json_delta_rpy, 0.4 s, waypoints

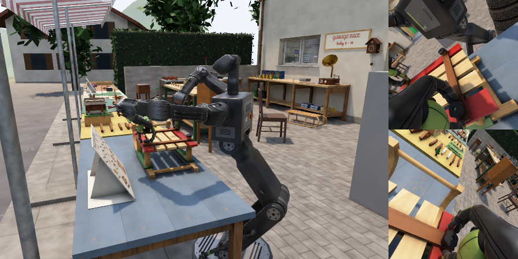R 410 -39 177, 0 0 -100, 59 -81 0, 40, tips 15 19 124, 23 74 126, 6 74 125, -10 40 64, -22 40 58. L 402 308 179, 0 -1 -100, 63 78 -1, 39, tips 15 -19 125, 23 -74 125, 7 -74 125, -10 -41 64, -22 -40 58. Base. Camera -390 1444 592, 40 -88 -25, -91 -41 0

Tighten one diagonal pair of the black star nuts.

{"right": {"position": {"x": 0.8, "y": -0.3, "z": 0.4}, "rotation": {"roll": -0.2, "pitch": 0.1, "yaw": 45.6}, "thumb": {"thumb_x": -0.1, "thumb_y": 0.2, "thumb_z": 0.0}, "index": {"index_x": 0.5, "index_y": 0.8, "index_z": 0.0}, "middle": {"middle_x": 0.0, "middle_y": -0.1, "middle_z": 0.0}, "ring": {"ring_x": 0.0, "ring_y": -0.1, "ring_z": 1.5}, "little": {"little_x": 1.1, "little_y": -0.3, "little_z": 1.5}}, "left": {"position": {"x": -0.2, "y": -1.3, "z": 0.6}, "rotation": {"roll": 0.5, "pitch": 0.5, "yaw": 44.6}, "thumb": {"thumb_x": -0.2, "thumb_y": -0.1, "thumb_z": 0.1}, "index": {"index_x": 0.1, "index_y": -0.4, "index_z": 0.0}, "middle": {"middle_x": 0.0, "middle_y": 0.2, "middle_z": -0.1}, "ring": {"ring_x": 0.0, "ring_y": 1.0, "ring_z": 2.1}, "little": {"little_x": 1.1, "little_y": 1.3, "little_z": 2.2}}}
